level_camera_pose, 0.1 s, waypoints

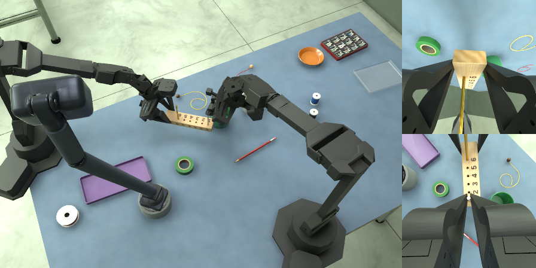R 8 919 667, -48 86 15, 26 -3 97, 4. L -118 991 709, 55 83 -13, 25 -2 97, 39. Camera 1921, -2 84 54, 100 2 0
R502730417452586515526497597004 L471748427555583487525498597039

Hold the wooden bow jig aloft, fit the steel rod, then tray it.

R502730417452586515525497597001 L470748427554583488524498597035
